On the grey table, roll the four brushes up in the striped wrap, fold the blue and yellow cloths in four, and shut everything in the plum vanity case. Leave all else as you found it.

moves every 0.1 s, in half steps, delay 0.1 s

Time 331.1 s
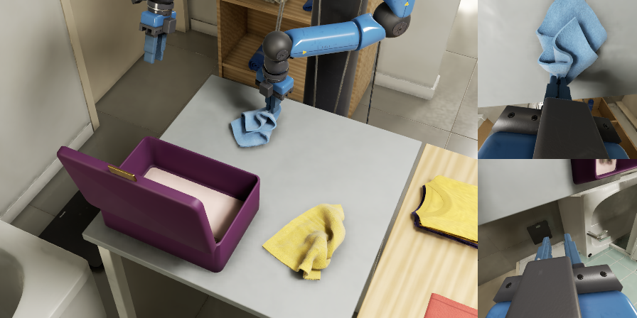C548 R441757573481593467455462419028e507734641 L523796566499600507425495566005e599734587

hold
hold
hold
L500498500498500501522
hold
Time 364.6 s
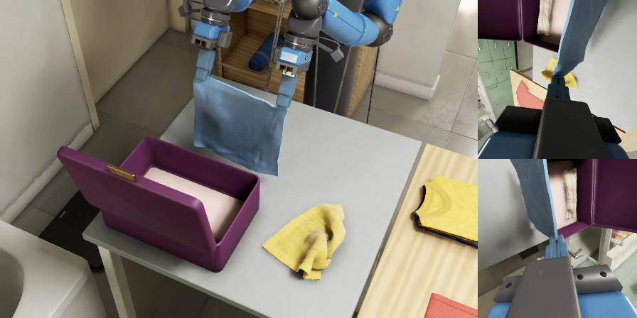C548 R477736528478587455462450422003e501732619 L524736504478587455538550578002e585732574

hold
hold
hold
hold
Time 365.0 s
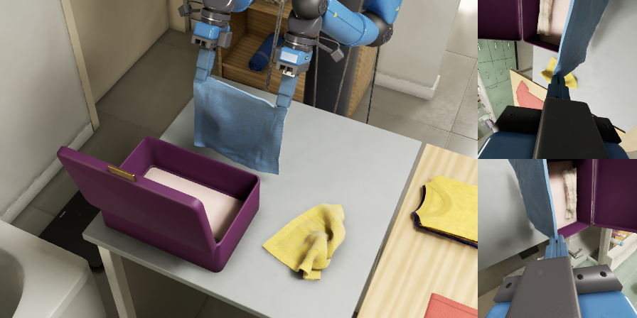C548 R477736528477587455462450422003e501732619 L524736504478587455538550578002e585732574

hold
hold
hold
hold
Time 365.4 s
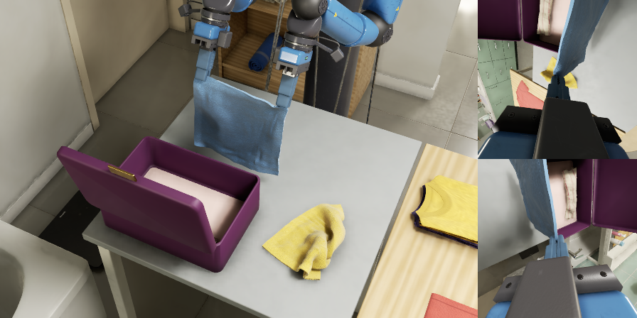C548 R477736528478587455462450422003e501732619 L524736504478587455538550578002e585732574

hold
R496506497 L498506497
R494514494502500499500 L496516493502500499500
R494530490505500497500 L496530489505500497500
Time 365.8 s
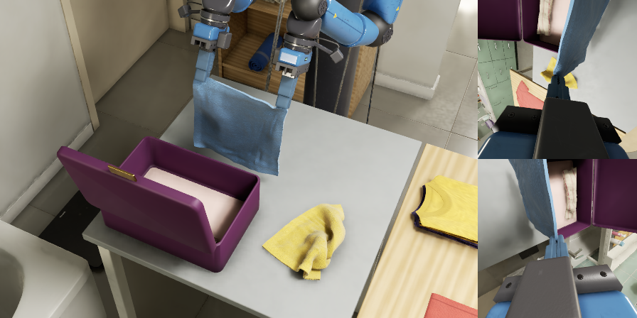C548 R476737528478587455462450422003e501732619 L523737504478587455538550578002e585732574

R493542488507500496500 L495542487507500496500
R499548498507500496500 L499548498509500495500
R506550515509500495500 L508550514509500495500
R513548527509500495500 L515548526509502495500
